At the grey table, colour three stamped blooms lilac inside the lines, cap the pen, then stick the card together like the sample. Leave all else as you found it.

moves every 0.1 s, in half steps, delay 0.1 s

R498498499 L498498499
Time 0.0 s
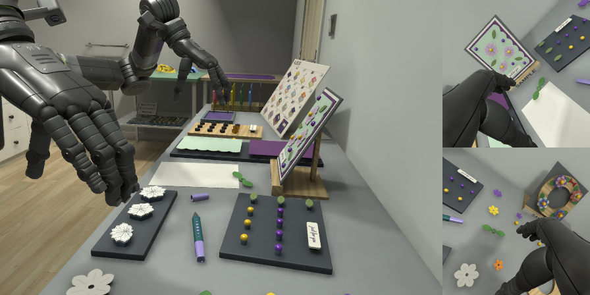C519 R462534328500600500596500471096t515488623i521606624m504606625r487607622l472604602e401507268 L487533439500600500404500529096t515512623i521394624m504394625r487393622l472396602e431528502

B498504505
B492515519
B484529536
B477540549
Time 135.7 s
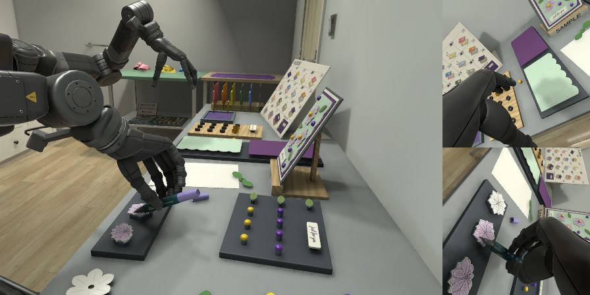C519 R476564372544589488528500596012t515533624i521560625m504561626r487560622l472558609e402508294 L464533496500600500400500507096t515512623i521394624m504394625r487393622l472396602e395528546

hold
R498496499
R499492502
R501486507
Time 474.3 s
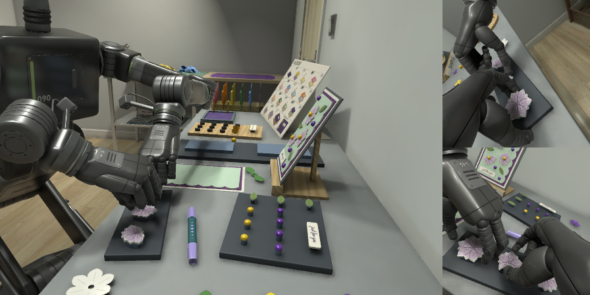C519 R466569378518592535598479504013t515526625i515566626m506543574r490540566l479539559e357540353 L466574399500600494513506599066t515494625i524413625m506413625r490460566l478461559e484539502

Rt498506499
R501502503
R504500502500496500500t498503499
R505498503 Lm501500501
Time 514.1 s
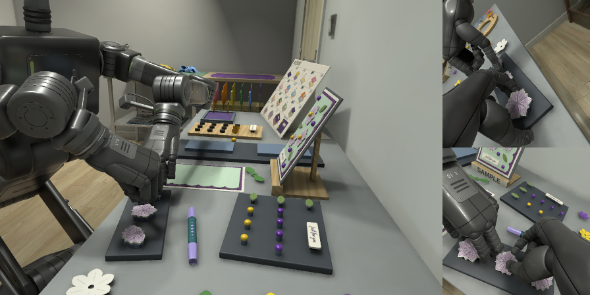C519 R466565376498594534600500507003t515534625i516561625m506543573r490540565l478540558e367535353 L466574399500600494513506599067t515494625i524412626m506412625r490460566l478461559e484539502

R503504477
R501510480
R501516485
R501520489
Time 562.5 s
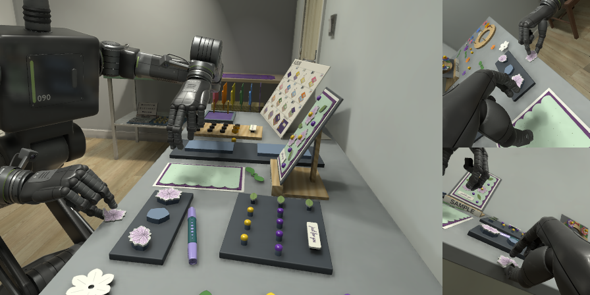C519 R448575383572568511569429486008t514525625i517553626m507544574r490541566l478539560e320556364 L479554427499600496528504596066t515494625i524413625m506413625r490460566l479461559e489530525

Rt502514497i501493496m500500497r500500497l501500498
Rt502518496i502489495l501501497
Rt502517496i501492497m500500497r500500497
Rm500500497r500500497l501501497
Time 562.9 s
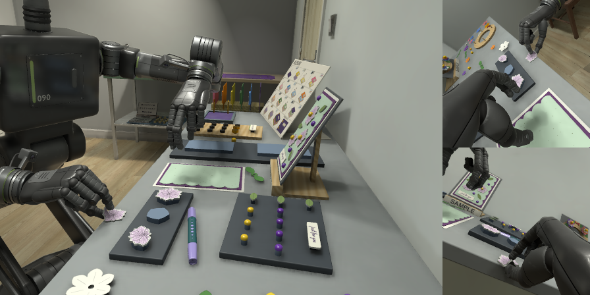C519 R447575384572568511569429486002t514528625i518546622m507544572r490541563l479539557e320556364 L479554427499600496528504596066t515494625i524413625m506413625r490460566l479461559e489530525

Rt503518495m500500497
R501496503m500500497r500500497l500500498
Rm500500497l500500498
R499496502m500500497r500501497l500500498
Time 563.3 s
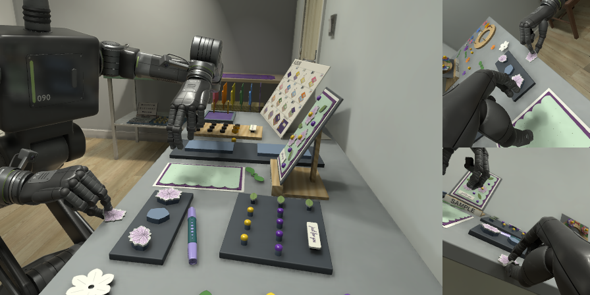C519 R447575384572568511569429486000t514529624i518545622m507544568r490541560l479540554e320556364 L479554427499600496528504596066t515494625i524413625m506413625r490460566l479461559e489530525

R499496502t503516496m500500497l500501498
R498496504t503515496m500500497r500501497l500501498
Ri501496498
R499496502i501495498m500501498r500501498l500501499
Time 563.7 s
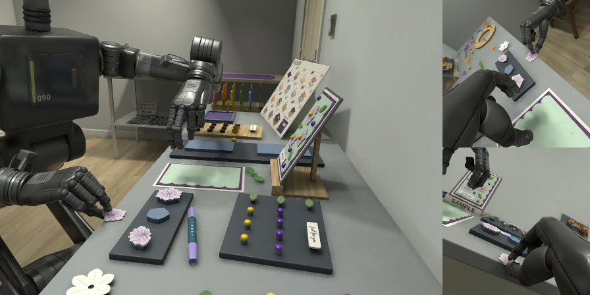C519 R447576384572568511569429486000t513531624i518545622m507544564r490542557l478541552e319556365 L479554427499600496528504596066t515494625i524413625m506413625r490460566l479461559e489530525

hold
Rr500501499
hold
Rt504513496
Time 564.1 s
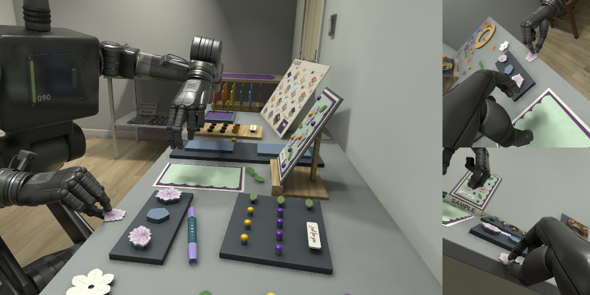C519 R447576384572568511569429486000t514531624i518545623m507545563r490543556l478542551e319556365 L479554427499600496528504596066t515494625i524413625m506413625r490460566l479461559e489530525

hold
hold
Rt504518494i501491495
R501494503t504519494i502490495
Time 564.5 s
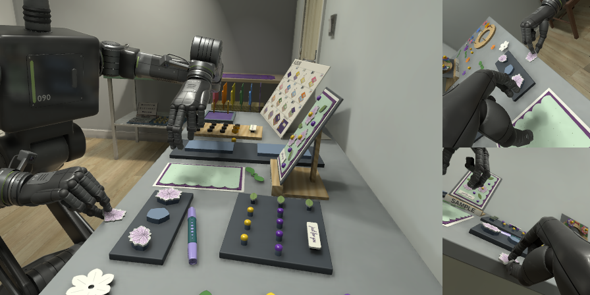C519 R447576384572568511569429486000t514531624i519545622m507545563r490543556l478542551e319556365 L479554427499600496528504596066t515494625i524413625m506413625r490460566l479461559e489530525

R504492502502500505500t504520494i501488495
R505490503503500511500t504520493
R508488502503500515500t505521493i501491496
R507490499502500517500t506522493e526442462
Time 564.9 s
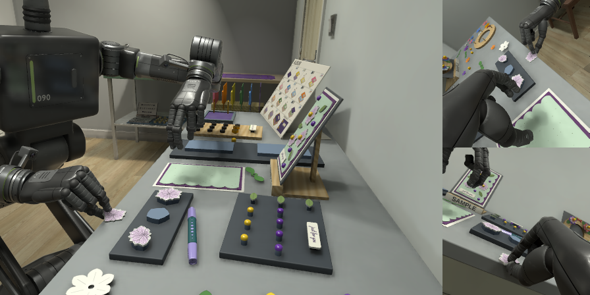C519 R447576384568573513574434485000t513530624i519542622m507545563r490543556l478542551e322551361 L479554427499600496529504596066t515494625i524413625m506413625r490460566l479461559e489530525

R507490499502500517500e525446468
R505490498503500515500t507522493e518460478
R504490500502500510500
hold
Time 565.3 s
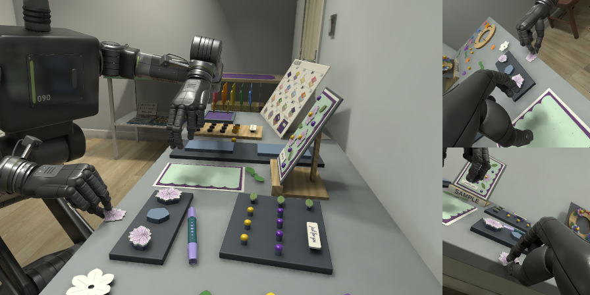C519 R448575383559579514580443483000t514530624i520542622m507545563r490543556l478542551e325543356 L479555427499600496528504596066t515494625i524413625m506413625r490460566l479461559e489530525

hold
hold
R504490500500500504500t507523492
R506488501502500510500
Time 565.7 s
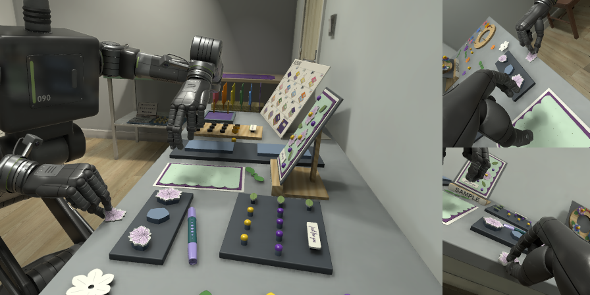C519 R448575383558580514581444483000t514530624i520542622m507545563r490543556l478542551e326542356 L479554427499600496528504596066t515494625i524413625m506413625r490460566l479461559e489530525

R506486501503500511500i500492495
R506486501502500510500t508523492
hold
Ri501494497
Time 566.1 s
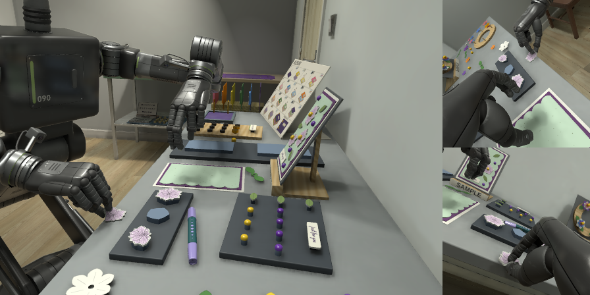C519 R448575383552584515585450483000t514529625i518542622m507545563r490543556l478542551e329539354 L479554426499600496528504596066t515494625i524413625m506413625r490460566l479461559e489530525

hold
hold
R502486501
R502484501
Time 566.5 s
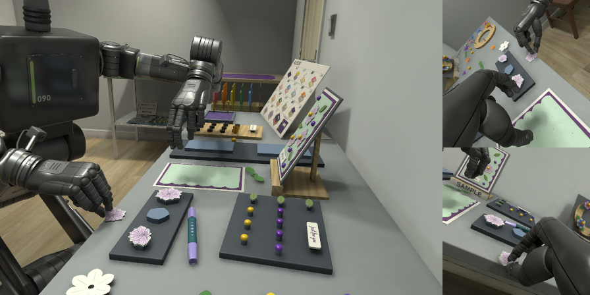C519 R448575383552584515585450483000t514529625i518543622m507545563r490543556l478542551e329539354 L479554427499600496528504596066t515494625i524413625m506413625r490460566l479461559e489530525

hold
R501482503
Rt508524492
hold
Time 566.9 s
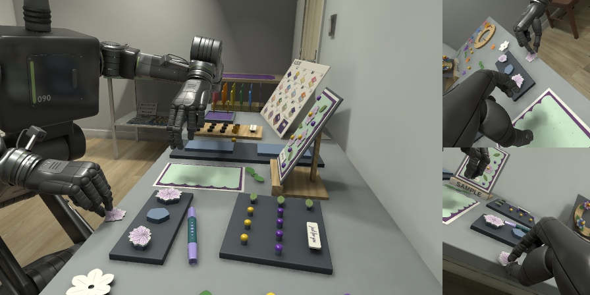C519 R448575383552584515585451483000t514529625i518543622m507545563r490543556l478542551e328538354 L479554426499600496528504596066t515494625i524413625m506413625r490460566l479461559e489530525

R501484503501500498500
hold
hold
hold
R501482503
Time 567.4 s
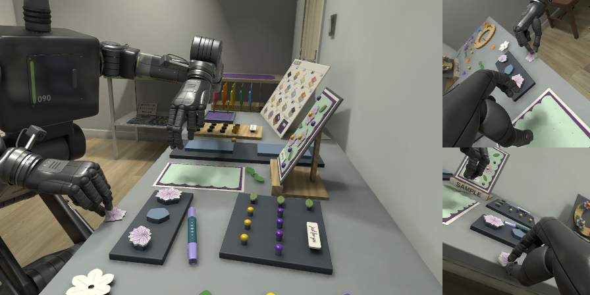C519 R448575383552584516585451482000t514529625i518543622m507545563r490543556l478542551e328538354 L479554426499600496528504596066t515494625i524413625m506413625r490460566l479461559e489530525

hold
R503480504t509525491
hold
hold
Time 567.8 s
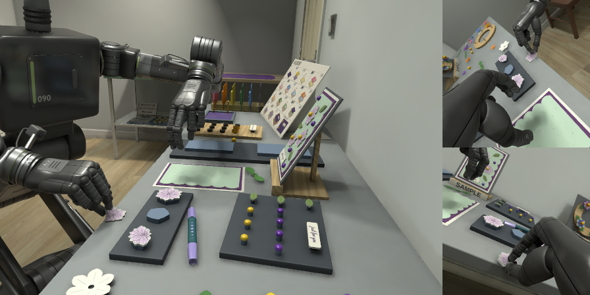C519 R448574383552584515585451482000t514529625i518544622m507545563r490543556l478542551e329538354 L479554426499600496528504596066t515494625i524413625m506413625r490460566l479461559e489530525

hold
hold
Rt508524492i501493497
R498490504t506519495i500498500
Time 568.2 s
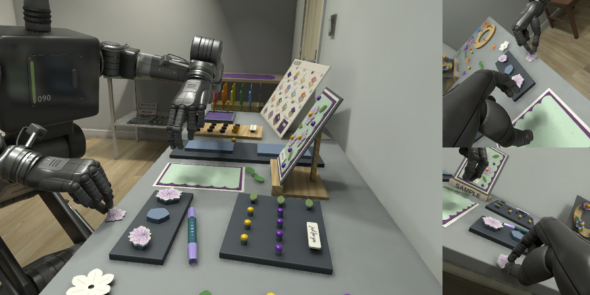C519 R449573383552584515585450483000t516531624i518543622m507545563r490543556l478542551e329538354 L479554426499600496528504596066t515494625i524413625m506413625r490460566l479461559e489530525

R496498503t500512497i501496499m500500502r500500501l501500501
R495510502t498508498r500500502l501499502
R496512500t498504499i501495498m500499503r500499503
R497508501t499505498i500499499m500499503l500499502
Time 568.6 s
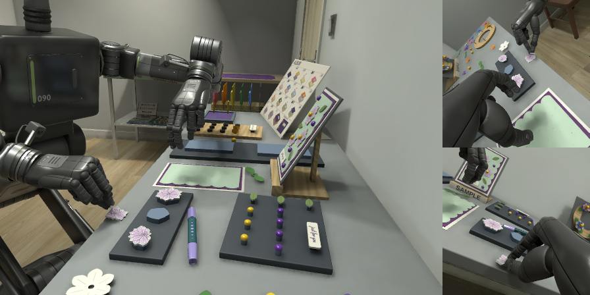C519 R448573383553583516585450483000t516536624i518544623m507544565r490542558l479541553e328538354 L479555427499600496528504596066t515494625i524413625m506413625r490460566l479461559e489530525

Rm500500502
hold
R499502502
hold
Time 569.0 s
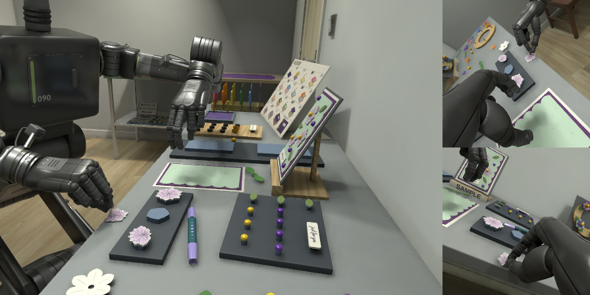C519 R448574383553583516585450482000t515537623i518546624m507544567r490542559l478540554e328538354 L479555427499600496528504596066t515494625i524413625m506413625r490460566l479461559e489530525

Rt501504499r500500501
Ri500496499m500500501l501500501
hold
R499502502499492502500m500499502r500500501
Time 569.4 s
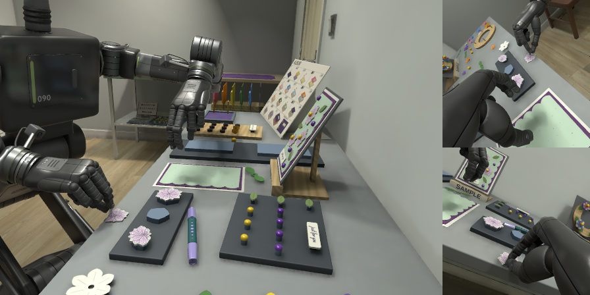C519 R448574383553583516585450482000t514537623i517547624m507544567r490542560l479540554e328538354 L479554427499600496528504596066t515494625i524413625m506413625r490460566l479461559e489530525

R500502500499484502500t501506499i501495498l500500501
R501502498500478500500t502506499
R501502498500478500500r500499501
R501502498500480500500
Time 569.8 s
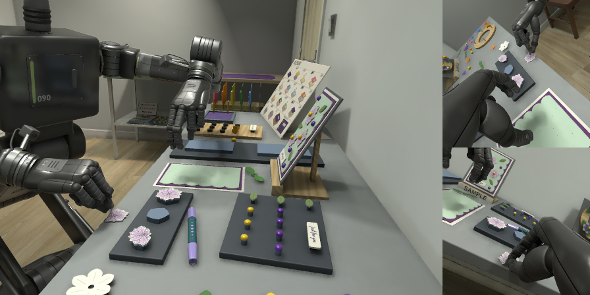C519 R448574383551583522586450492000t514537624i518547624m507543569r490542561l479540555e329533353 L479554427499600496528504596066t515494625i524413625m506413625r490460566l479461559e489530525

R501502498499486502500t502507498
R503502504500488500500
R504502509500486500500
R503500504500488500500
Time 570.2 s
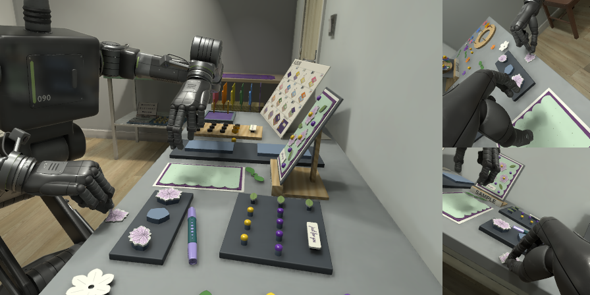C519 R448574384548583527586450501000t514538624i517548625m507543569r490541561l479540555e332525351 L479554427499600496528504596066t515494625i524413625m506413625r490460566l479461559e489530525

R500498496
R498498495i501493497
hold
R499500497
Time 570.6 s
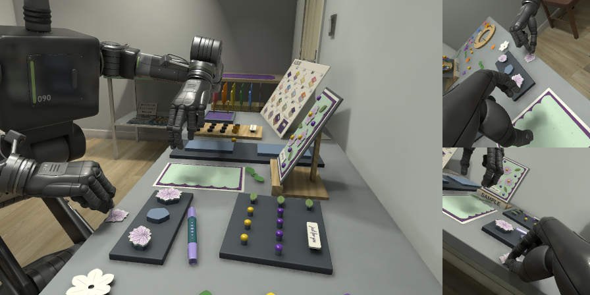C519 R448574383547583529586450505000t514537624i517547624m507543569r490541561l479540555e335517350 L479554427499600496528504596066t515494625i524413625m506413625r490460566l479461559e489530525

hold
hold
R504502509499500497500t501507498i501494498
R503500511501502494500t501504499i500499500m500500502r500500501l500499501
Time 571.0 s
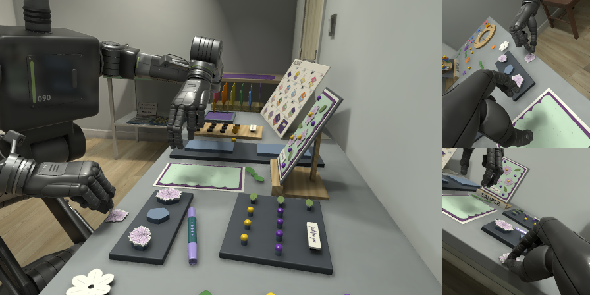C519 R448574383547583529586450505000t514537624i517547624m507543569r490541561l479540555e335519350 L479554427499600496528504596066t515494625i524413625m506413625r490460566l479461559e489530525

R497500501499506493500t501498500i499509501m500500504r500500502l500500502
R493498496499508493500t501494501i498516502m500500505l500500503
R495498497499508493500t501494501i497520503r500500502l500500502
R498496499499508493500t500494501i497517502r500500502
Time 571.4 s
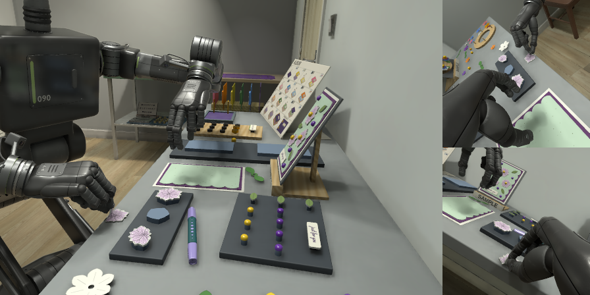C519 R448574383552581527584446501000t515535624i517553624m507543573r490541563l478540558e329530352 L479554427499600496528504596066t515494625i524413625m506413625r490460566l479461559e489530525

R499498502499508493500t501496500i499506500l500499501
R500496504499512488500t501497500i500499499r500500502
R502496505498514486500t501499500i500497500
R500496504499516484500l501500501
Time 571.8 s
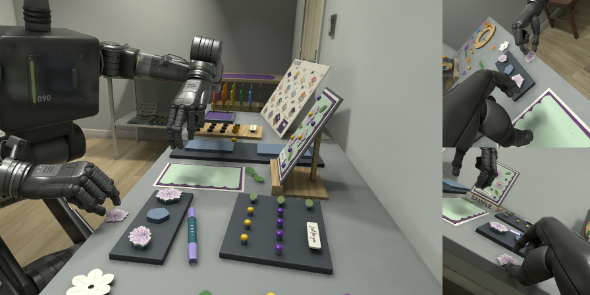C519 R448573383559578523580440496009t514529624i515564625m507543574r491540565l478539559e324542357 L479554427499600496528504596066t515494625i524413625m506413625r490460566l479461559e489530525

R501496507498520486500t501501500i500499500
R503496508499524488500t501503500
R503498508499524493500t502503500
R501500507499520497500t502503500
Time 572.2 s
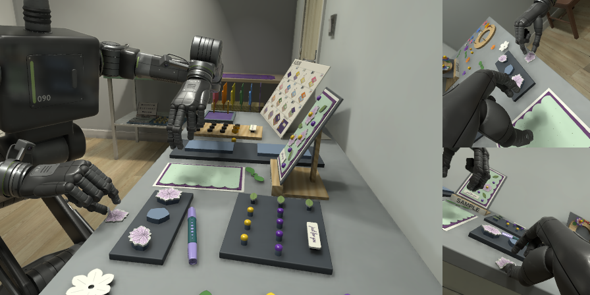C519 R448573383568572513573434485008t514529625i515562626m507543574r491541566l479539560e321559366 L479554427499600496528504596066t515494625i524413625m506413625r490460566l479461559e489530525

R501502507498520499500t502503500
R501500507498518499500
R502500505500512500500
hold
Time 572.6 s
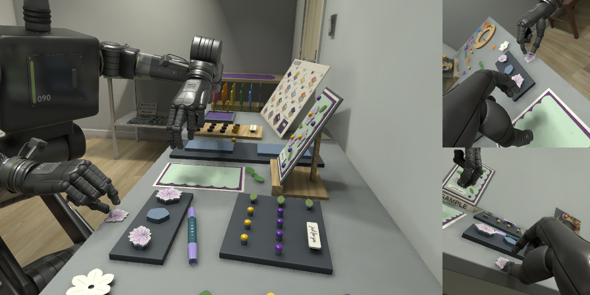C519 R448573383569572504570433476005t515532625i515562626m507543574r491541566l479539560e322568372 L479554427499600496528504596066t515494625i524413625m506413625r490460566l479461559e489530525

R503498504500502500500
hold
hold
Rt500501499
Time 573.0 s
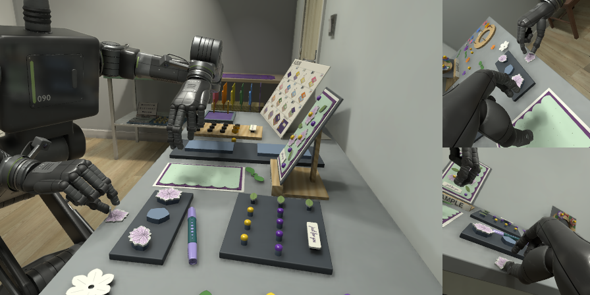C519 R448573383569572503570433475006t516532625i515562626m507543574r491541566l479539560e322569373 L479554427499600496528504596066t515494625i524413625m506413625r490460566l479461559e489530525

R502500505
R502502505
R503504504
R505504503502498505500
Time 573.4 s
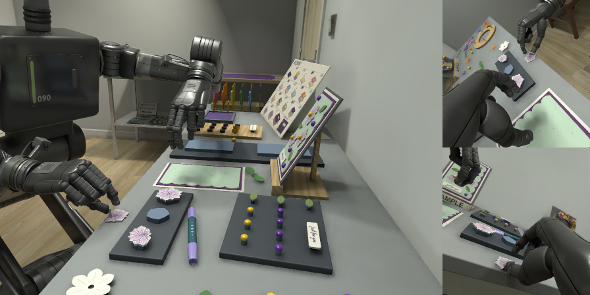C519 R448573383569572503570433475005t515532624i515562626m507543574r491541566l479539560e322569373 L479554427499600496528504596066t515494625i524413625m506413625r490460566l479461559e489530525

R505504503
R505504503502500505500
Rt500500501
hold
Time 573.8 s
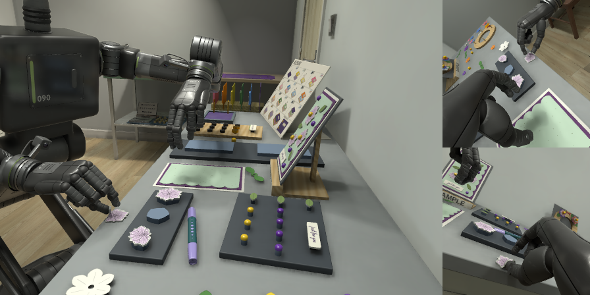C519 R448574383567574504572436474005t515533623i515562626m507543574r491541566l479539560e323568371 L479554427499600496529504596066t515494625i524413625m506413625r490460566l479461559e489530525

hold
R505500503501500503500t500499501
R508496502503500508500e515484481
R511496501504498513500t501498501
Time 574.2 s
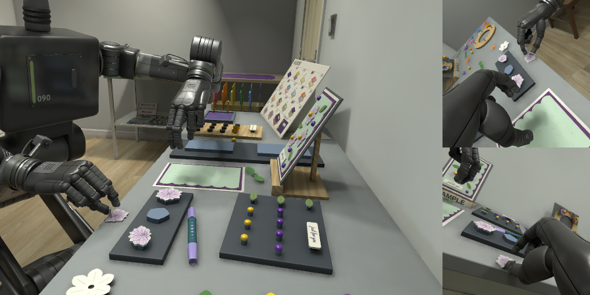C519 R448574383566575504573437474005t515533624i515562626m507543574r491541566l479539560e324566370 L479554427499600496528504596066t515494625i524413625m506413625r490460566l479461559e489530525

R511498501505498516500
R509500500506500519500
R511502501507500522500t501501500
R511504501508500524500
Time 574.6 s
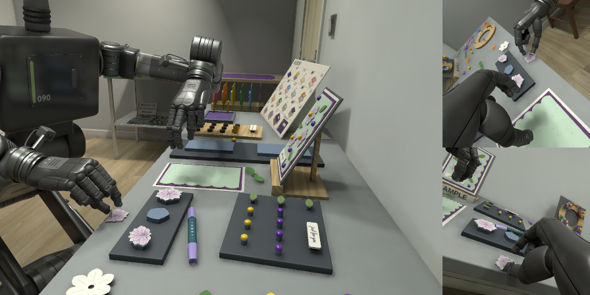C519 R450573383557582507580447472007t515530625i515562626m507543574r491541566l479539560e329561364 L479554427499600496528504596066t515494625i524413625m506413625r490460566l479461559e489530525

R511506501509500525500t501502499
R509506500509500522500
R509508500506500519500t501503499
R506506501503498511500
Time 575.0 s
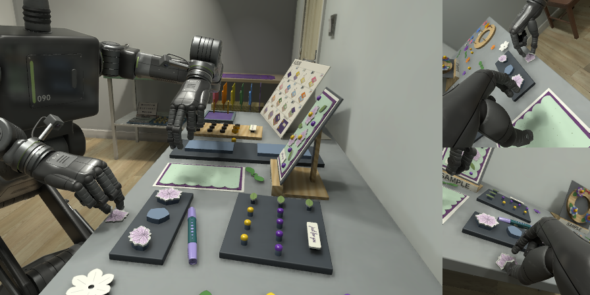C519 R450574382543589512587462469008t515530625i515562626m507543574r491541566l479539560e335558361 L479554427499600496528504596066t515494625i524413625m506413625r490460566l479461559e489530525

hold
hold
R503504504t500504500
hold
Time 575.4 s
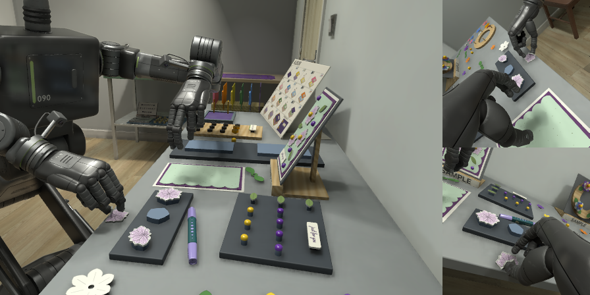C519 R450574382540591514589465469007t516530624i515562626m507543574r491541566l479539560e336557360 L479554427499600496528504596066t515494625i524413625m506413625r490460566l479461559e489530525

Rt500505499
R503506504t500505499
R503508504
R503508504
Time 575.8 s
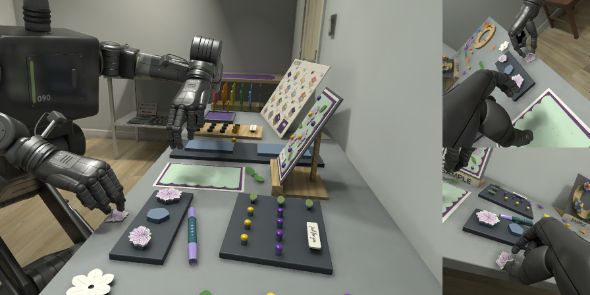C519 R450574382540591514589465469007t515531625i515562626m507543574r491541566l479539560e336557361 L479554427499600496528504596066t515494625i524413625m506413625r490460566l479461559e489530525

R503510504
Rt499504499
R501508503
Rt499502500
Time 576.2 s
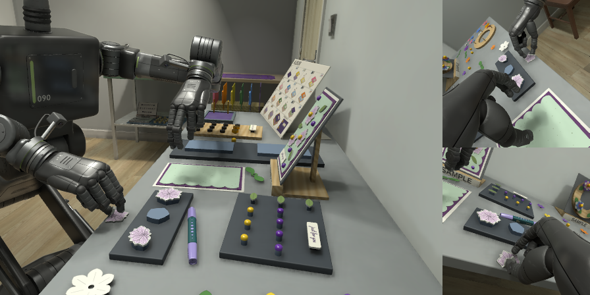C519 R450575383540591514589465469004t516534624i515562626m507543574r491541566l479539560e336558361 L479554427499600496528504596066t515494625i524413625m506413625r490460566l479461559e489530525

Rt499501500
Rt499500500
hold
Rt499498501i501497500
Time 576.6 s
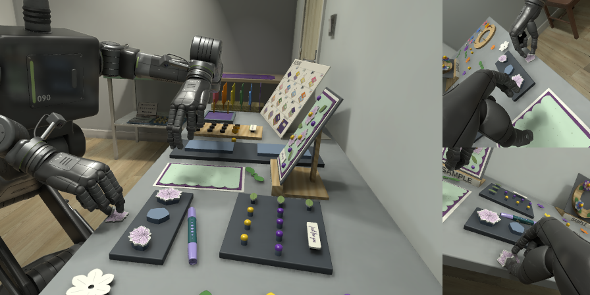C519 R450575383540591514589465469003t516534624i515562626m507543574r491541566l479539560e335558361 L479554427499600496528504596066t515494625i524413625m506413625r490460566l479461559e489530525

Rt499498501i500495500
Rt499497501
R503506504499500502500i500495500
Ri501494500
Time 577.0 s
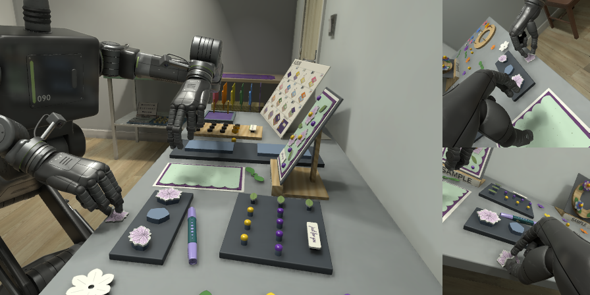C519 R450575382540591513589465469003t515532624i516557626m507543574r491541566l479539560e335558361 L479554427499600496528504596066t515494625i524413625m506413625r490460566l479461559e489530525

R504506505i501494500
Rt501502500i501496499
Rt501508498i501494497m500500499r500500499l500500499
Ri501495497m500500497r500500498l500500498
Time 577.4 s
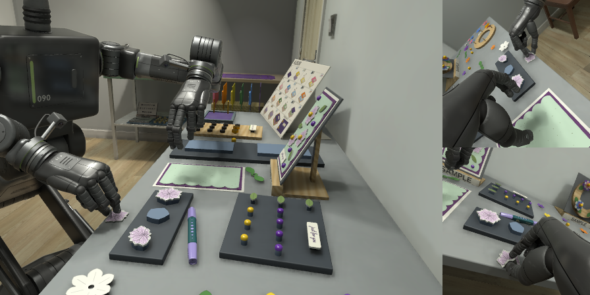C519 R450575382540591513589466469001t514531624i517551625m507543574r491541566l479539560e336558361 L479554427499600496528504596066t515494625i524413625m506413625r490460566l479461559e489530525

Ri500499498r499500497
Rt502509498i500500499m500500497l500500498
Rt502510498i500498498r500500498l500501498
Rm500500498r500501498
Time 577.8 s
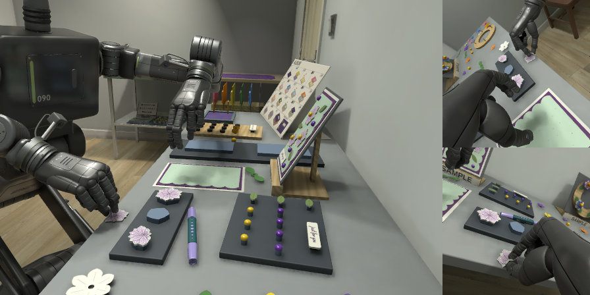C519 R450575383540591513589466469000t513532624i517549624m507544571r490540563l479539557e336558361 L479554427499600496528504596066t515494625i524413625m506413625r490460566l479461559e489530525

Rt503510497i501496498l500501498
Rt503511497i501495498m500500498r500501498
Rt503513496i501494497
Ri501493497m500500498
Rt504515496i502492497r500500499l501500499
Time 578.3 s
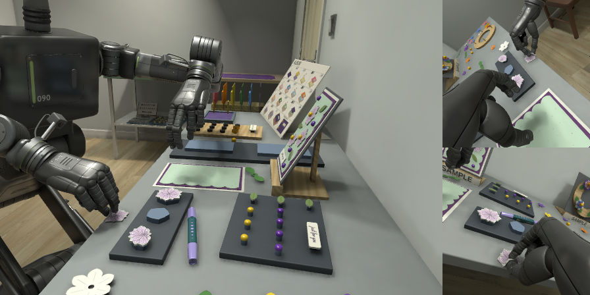C519 R450575383539591513589466469000t513533623i517548623m507544568r490542561l478541555e336558361 L479554427499600496528504596066t515494625i524413625m506413625r490460566l479461559e489530525

Rt504516495i502491496
Rt504517495m500501499r500500498
Ri501490495l500500499
Rt505519493i501489494m500501499
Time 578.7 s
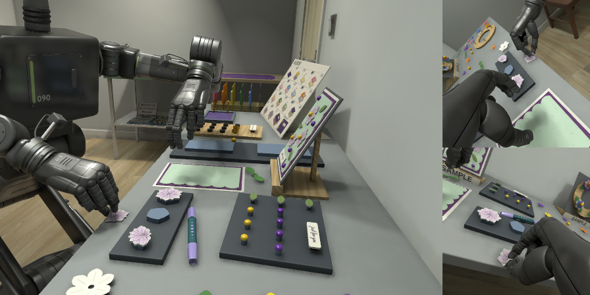C519 R450575383539591513589466469000t513534623i519548623m507544567r490541560l479541554e336558361 L479554427499600496528504596066t515494625i524413625m506413625r490460566l479461559e489530525

Rt505520493i501488494m500500499l500500499
Rt505521492i500487493r500501499
Rt506521492m500500498l500501499
Rt507522492i502486493r499501498
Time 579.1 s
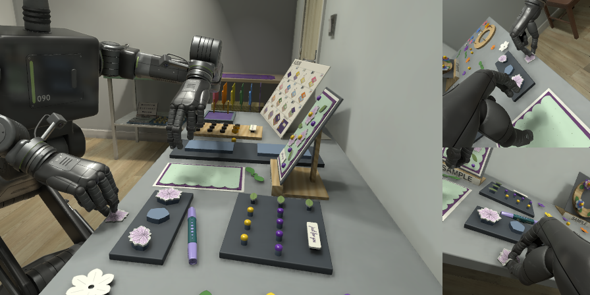C519 R450576383539591513589466469000t513535623i519547623m507544566r490542558l479541553e336558361 L479554427499600496528504596066t515494625i524413625m506413625r490460566l479461559e489530525

R505500503t507523491i501485492l500501499
R504498502t507524490i501484491m500500499
Rt508525490i503483491l500500499
R504496502m500500499r500501499
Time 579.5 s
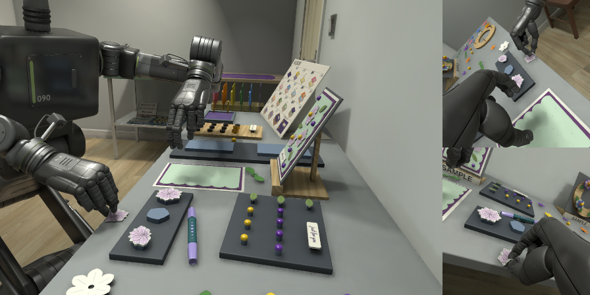C519 R450576383539591513589466469000t513535623i518547623m507545564r489542557l478542552e335558361 L479554427499600496528504596066t515494625i524413625m506413625r490460566l479461559e489530525

R504494502i503484491
R506492501
R506490501t509526489
R506488501
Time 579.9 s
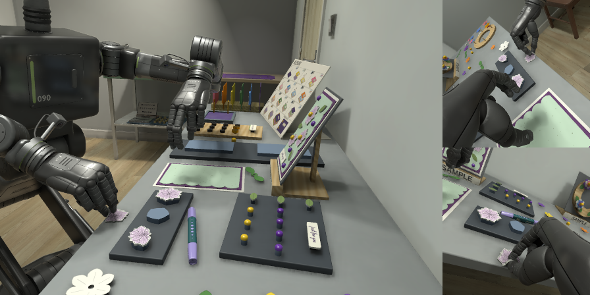C519 R450575383539591514589467469000t512534623i518546623m507545563r490543556l478542551e336558361 L479554427499600496528504596066t515494625i524413625m506413625r490460566l479461559e489530525

Ri503486492
hold
hold
R506488501t510527488m500501499
R507486499
